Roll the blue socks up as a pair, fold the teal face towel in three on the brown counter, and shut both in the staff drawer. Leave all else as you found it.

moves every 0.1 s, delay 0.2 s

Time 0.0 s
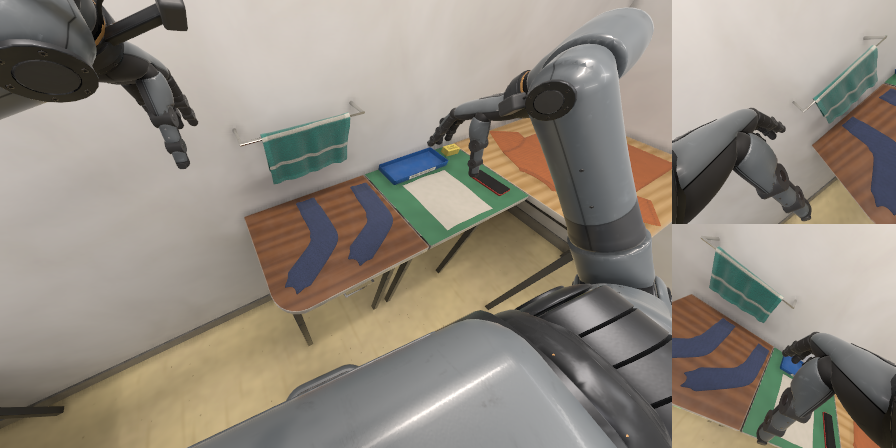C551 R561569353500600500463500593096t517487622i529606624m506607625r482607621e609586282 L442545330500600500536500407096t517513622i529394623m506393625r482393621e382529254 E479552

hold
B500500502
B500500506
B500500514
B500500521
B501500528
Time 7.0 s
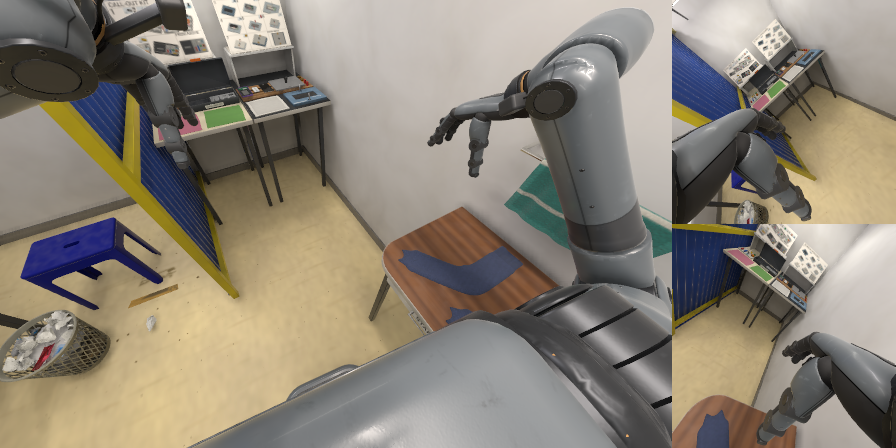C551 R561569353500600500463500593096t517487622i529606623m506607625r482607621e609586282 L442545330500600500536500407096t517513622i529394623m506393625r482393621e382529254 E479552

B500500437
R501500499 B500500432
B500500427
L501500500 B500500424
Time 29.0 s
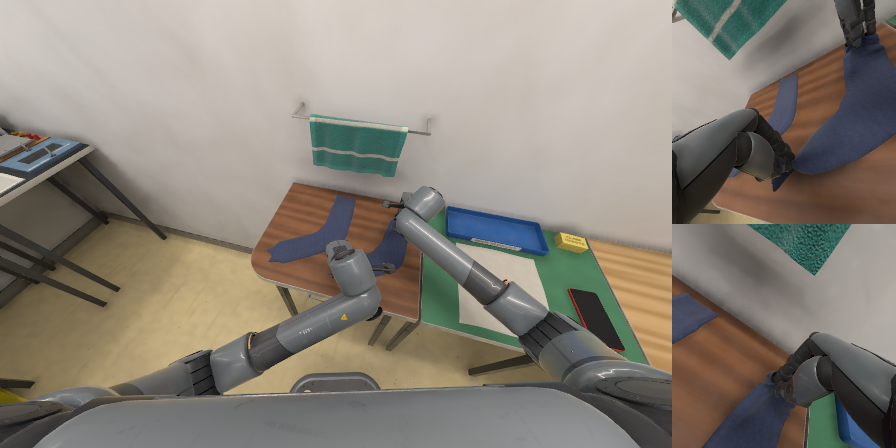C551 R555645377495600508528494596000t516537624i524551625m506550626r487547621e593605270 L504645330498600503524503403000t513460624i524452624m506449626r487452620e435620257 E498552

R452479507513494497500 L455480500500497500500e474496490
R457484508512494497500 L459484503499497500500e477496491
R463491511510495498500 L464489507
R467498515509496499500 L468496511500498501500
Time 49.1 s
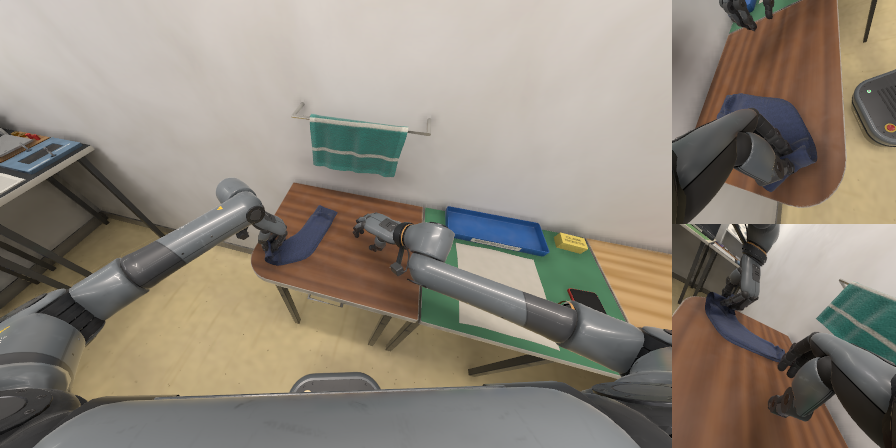C551 R522637345479595523436469570039t517519624i526575625m506575625r485575621e615589260 L449647347462591483417458464002t515464624i524447625m506445625r487452621e396589277 E498552

L502499502493498516500
L502499501492498516500
L502499501492497516500
L503499501493497516500
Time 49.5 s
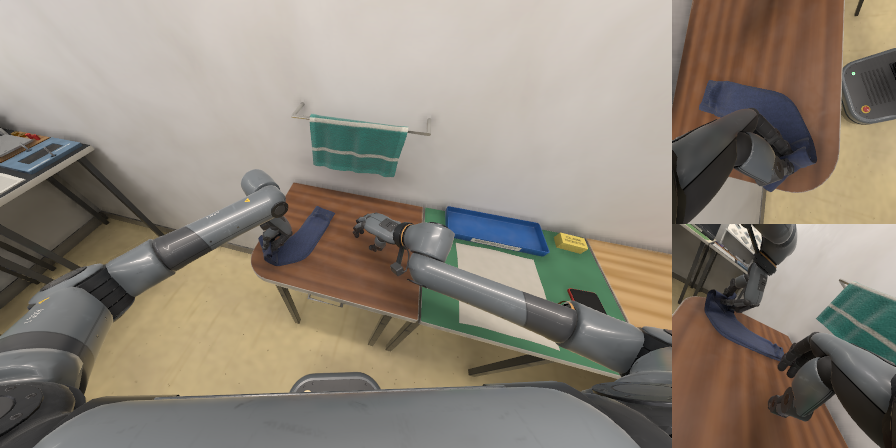C551 R522637345479595523436469570039t517519624i526575625m506575625r485575621e615589260 L449646347442576471431435467002t515464624i524448625m506445624r487452621e405587287 E498552

L504500502494498514500
L506503503496498510500
L512508506499499503500m500513494
L518512508503500496500
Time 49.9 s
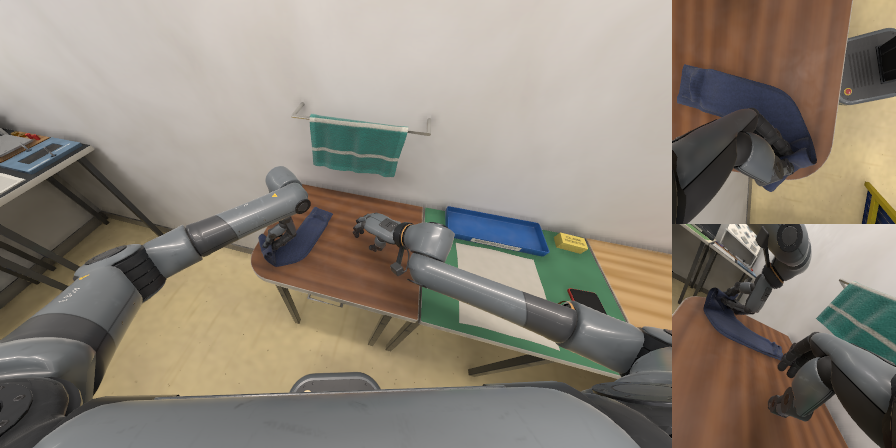C551 R522637345479595523436469570039t517519624i526575625m506575625r485575621e615589259 L450645348429558461449419472002t514464624i524448625m506445624r487452621e415587295 E498552

L520513509505500491500
L518512508505500490500t508459479
L512506506504500493500t506469486i499516492m500508496r500496500
L507500503t504490496i500499499m500497499r499489501
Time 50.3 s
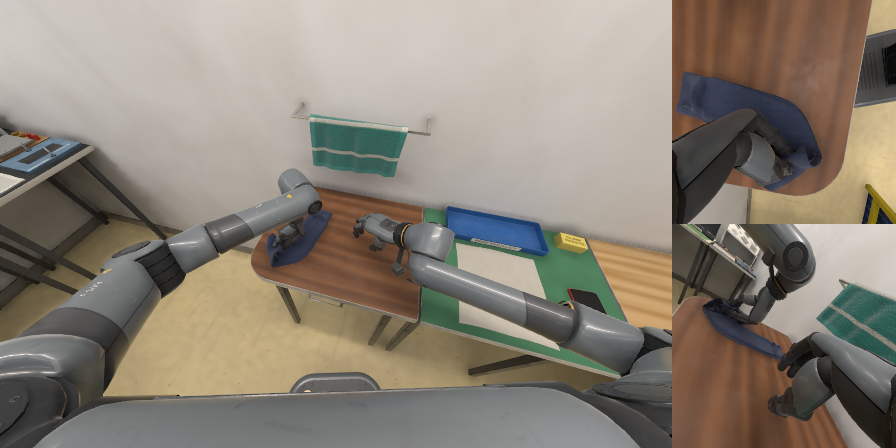C551 R522637345479595523436469570039t517519624i526575625m506575625r485575621e615589259 L457651351433565463444424468002t514464624i524448625m506445625r487452621e419589296 E498552

L505496502t503506500i501485501m500490500r499484501
L504495502t502498500i500497500m500500499r500495500
L504494502501501498500t502505500i501494499m500497500r500495499
L503492501502501496500t501509500i501493499m500494500r499493499
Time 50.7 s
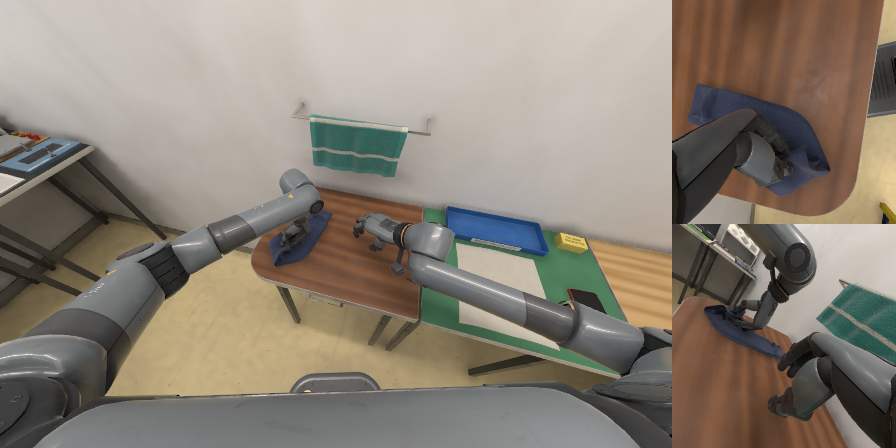C551 R522637345479595523436469570039t517519624i526575625m506575625r485575621e615589260 L461651353436568465441427466009t516465623i525440626m506439625r486440622e420589296 E498552

L502489500504502492500t500512500i501491499m500491500r499491499
L501486500506503489500t500508500m500493500r499492500e479497491
L498485499507503487500
L496486498507503485500t500501500i500498500m500498500
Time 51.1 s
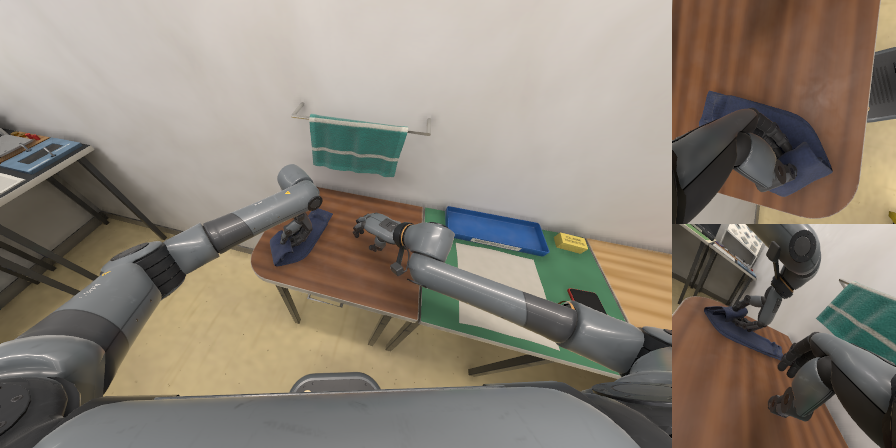C551 R522637345479595523436469570039t517519624i526575625m506575625r485575621e614589259 L462647353441575470434434465025t517474624i525433624m506433624r486433621e414588294 E498552

L494488497507502484500t500506500i501493500m500493500r499493500
L491491495507501484500t500508500i501492500m500492500r499492500
L488494494507500484500
L486495494508500484500
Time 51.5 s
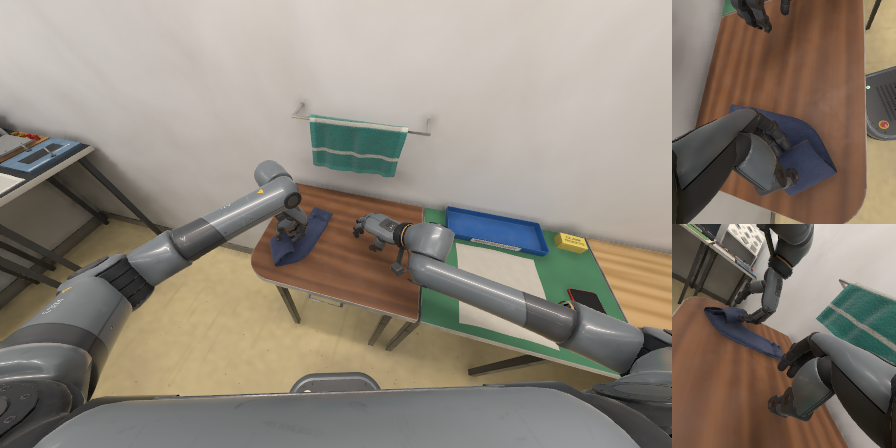C551 R522637345479595523436469570039t517519624i526575625m506575625r485575621e615589259 L461641353459589481419455461035t517478624i526428624m506428624r485427621e402589284 E498552

L486496493508500484500t500501500
L486497493507500484500
L486497493507500484500
L485497493507500484500
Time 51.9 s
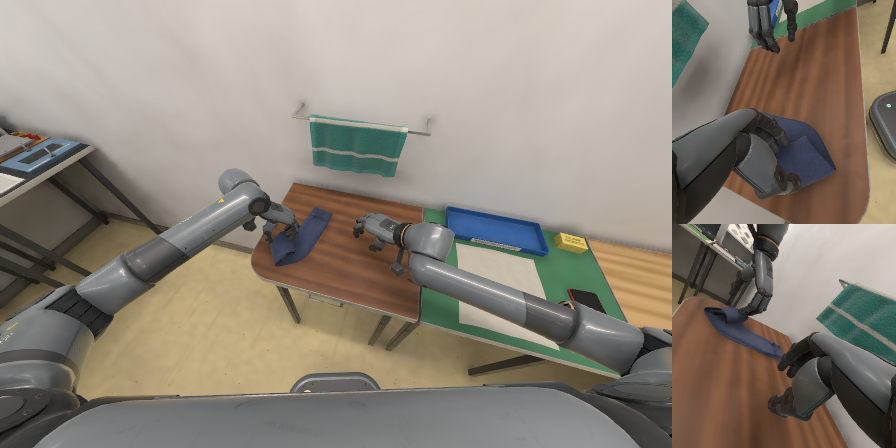C551 R522637345479595523436469570039t517519624i526575625m506575625r485575621e615589260 L456640350483598493411481458044t517484623i526423624m506423624r485423621e392590270 E498552

L485497493507500484500
L487498494507500485500
L492499496504500491500
hold
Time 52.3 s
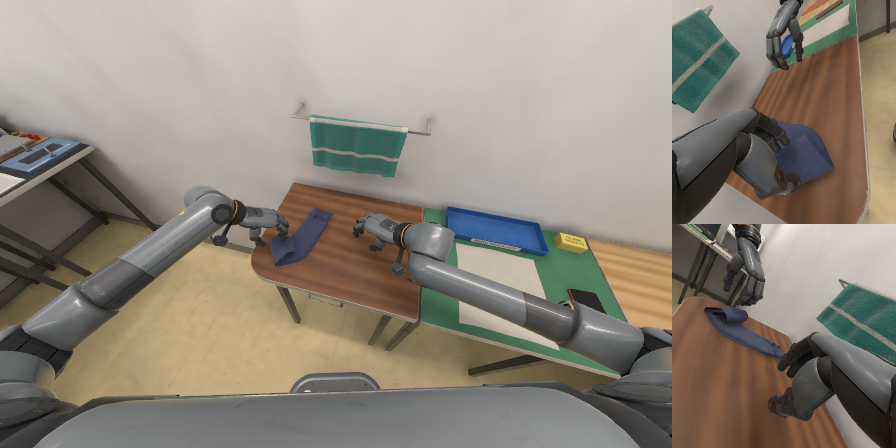C551 R522637345479595523436469570039t517519624i526575625m506575625r485575621e615589260 L451638348507600504410508457044t517484623i526423624m506423624r485423621e386591256 E498552

L500500501
hold
hold
hold
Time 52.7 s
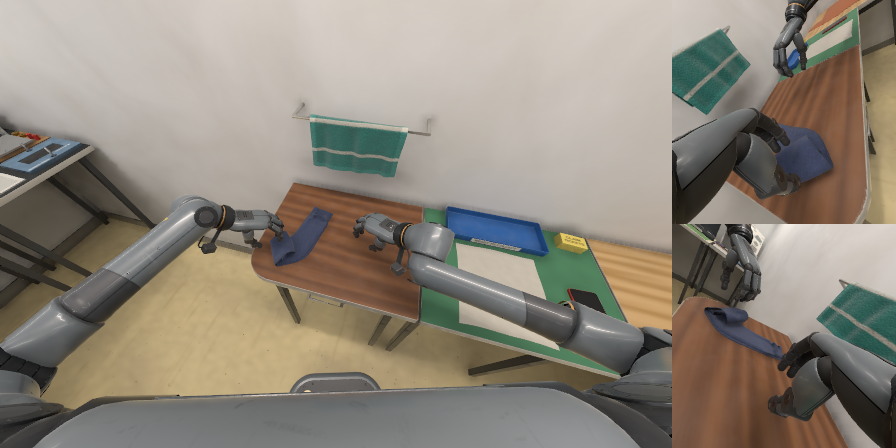C551 R522637345479595523436469570039t517519624i526575625m506575625r485575621e614589259 L449638347512599506410514458044t517484623i526423624m506423624r485423621e386591255 E498552

L501511497502504495500
L503523496504509491500
L502526496503509492500
L501524497502507494500
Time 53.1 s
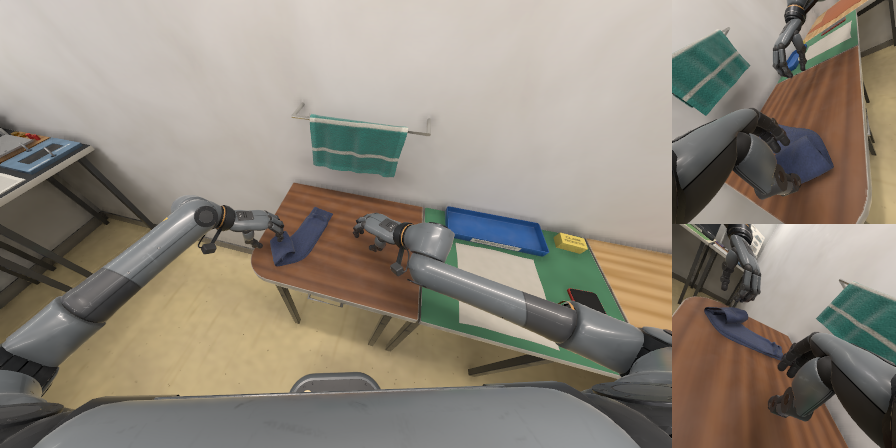C551 R522637345479595523436469570039t517519624i526575625m506575625r485575621e615589260 L450641347517598507409519462044t517484623i526423624m506423624r485423621e388594254 E498552

L501523498502504496500
L501521499t500497500i500502500m500503500r500503500
L501513500t500495500i500504500m500505500r500505500
L501504501t500495500
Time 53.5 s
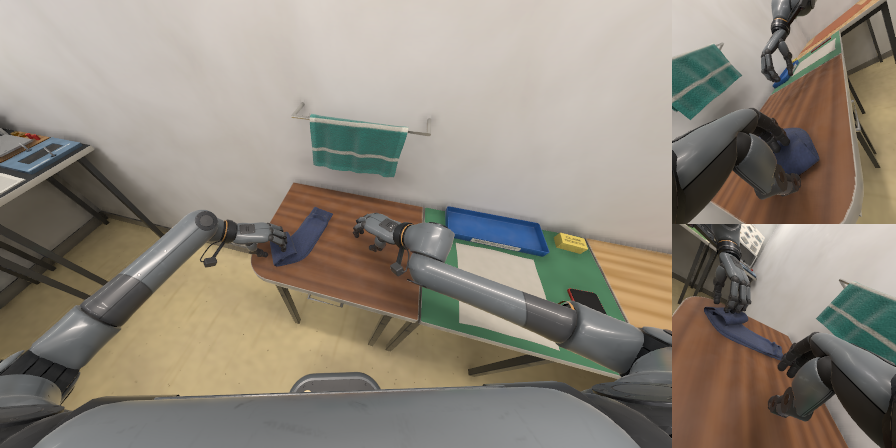C551 R522637345479595523436469570039t517519624i526575625m506575625r485575621e615589259 L451652346526596509408528471044t517483623i526423624m506423624r485423621e391598254 E498552

L502503501t500496500i500504500m500505500r500505500
L503503501500500499500t500496500i500504500m500505500r500505500
L503503500i500504500m500505500r500505500
L502503500t500497500i500504500m500505500r500505500
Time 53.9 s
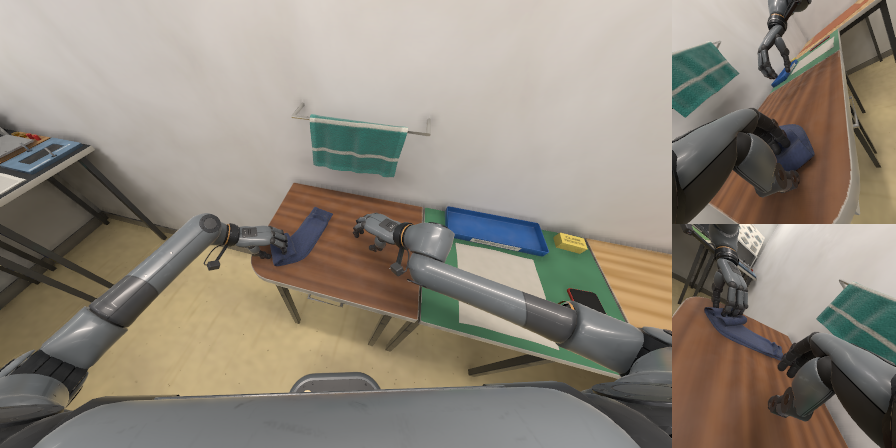C551 R522637345479595523436469570039t517519624i526575625m506575625r485575621e615589260 L451653346526596509408528471034t517479623i526427624m506428625r485428621e392598254 E498552

L502504500t500497500i500504500m500505500r500505500
L502504501t500497500i500504500m500505500r500505500
L502504501500500499500t500497500i500504500m500505500r500505500
L502504500t500497500i500504500m500505500r500505500
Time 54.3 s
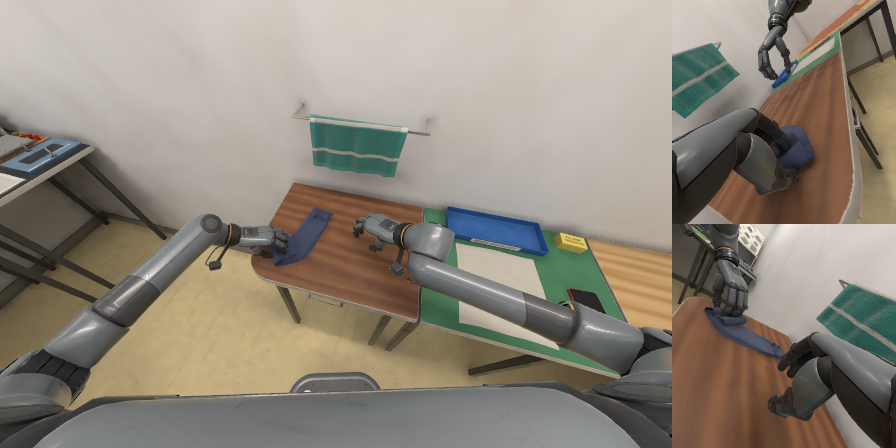C551 R522637345479595523436469570039t517519624i526575625m506575625r485575621e615589260 L452654347527596510409529471026t517475623i525432624m506433625r486434621e392599255 E498552

L502504500t500497500i500504500m500505500r500505500
L502504500t500496500i500504500m500505500r500505500
L501504500499500500500t500496500i500504500m500505500r500505500
L501504500t500496500i500504500m500501500r500505500
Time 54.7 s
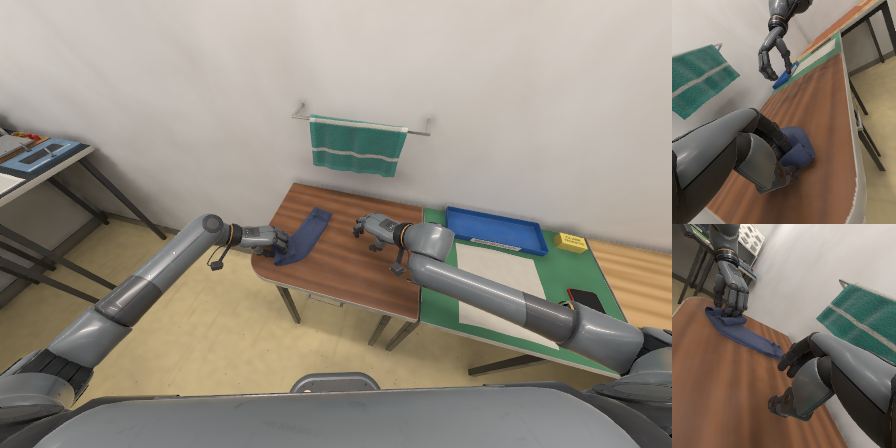C551 R522637345479595523436469570039t517519624i526575625m506575625r485575621e615589260 L454654347528595510409530472019t517472623i525437624m506438625r486440621e393599255 E498552

L501505500t500496500i500504500m500499500r500505500
L501505500499499500500t500496500i500505500r501506500
L501505500t500495500i500505500r501506500
L502505500t500495500i499505500r501506499
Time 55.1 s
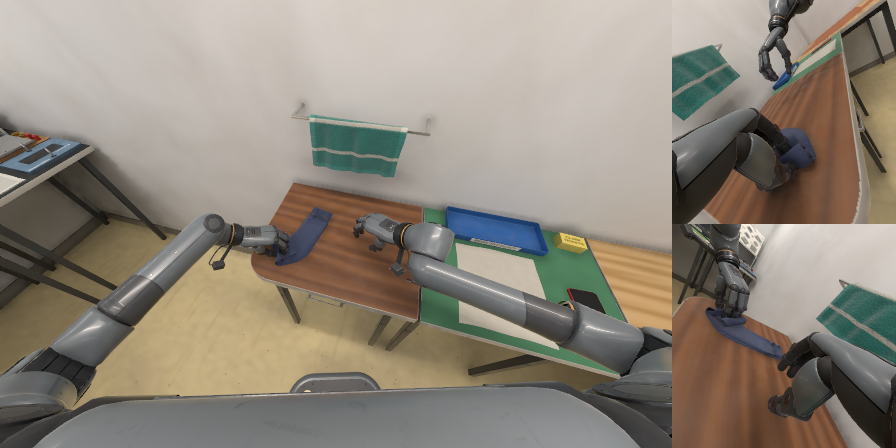C551 R522637345479595523436469570039t517519624i526575625m506575625r485575621e614589260 L454654347529595510409530472012t517468624i525441625m506440624r487445621e393600255 E498552

L502502501496496505500t500494500i499506500r500506499
L502499501493492511500t500493499i499507499
L502497501492490514500t500492499i499508498
L502495502492489514500t501495499i500505499r500500499
